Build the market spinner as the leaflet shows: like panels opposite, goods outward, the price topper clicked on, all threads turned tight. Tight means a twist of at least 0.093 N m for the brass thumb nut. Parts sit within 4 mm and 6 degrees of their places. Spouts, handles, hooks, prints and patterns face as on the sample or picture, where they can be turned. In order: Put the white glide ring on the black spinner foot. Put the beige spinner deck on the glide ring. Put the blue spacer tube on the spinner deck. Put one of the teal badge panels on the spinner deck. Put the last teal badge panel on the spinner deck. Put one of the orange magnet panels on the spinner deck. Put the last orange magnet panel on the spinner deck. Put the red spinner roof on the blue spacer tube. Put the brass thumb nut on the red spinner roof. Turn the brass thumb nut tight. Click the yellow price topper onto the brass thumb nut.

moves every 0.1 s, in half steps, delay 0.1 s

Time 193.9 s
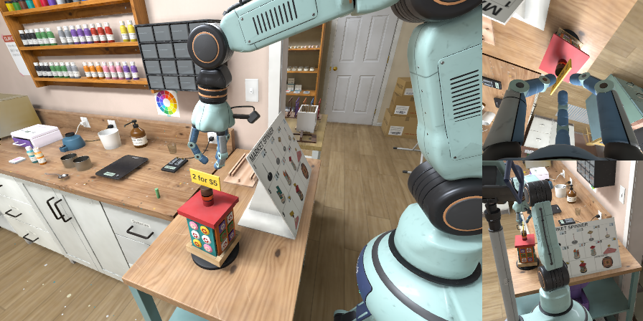C529 R487565372486599507449500414026t500479647i518511647m482511646e578485346

R569484480503500526500
R553488486502500514500
R533492491500500504500
R515496496
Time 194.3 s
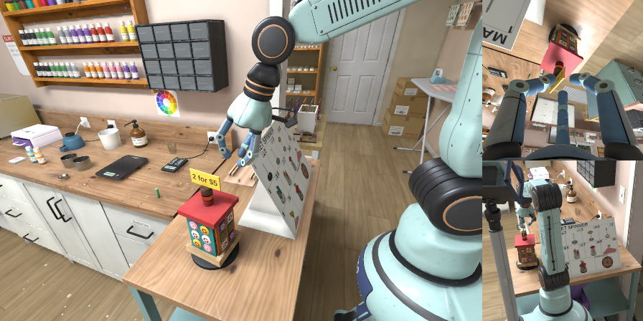C529 R500562368467594510450491414026t500479647i518511647m482511646e602480340

R503498499500500500500
hold
R500500500
hold
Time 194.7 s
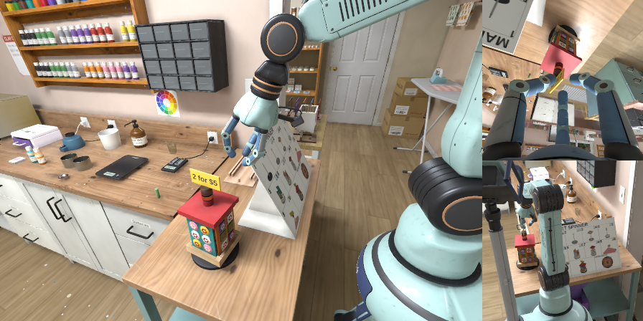C529 R502561368467594509450491414026t500479647i518511647m482511646e605480340

hold
hold
hold
hold
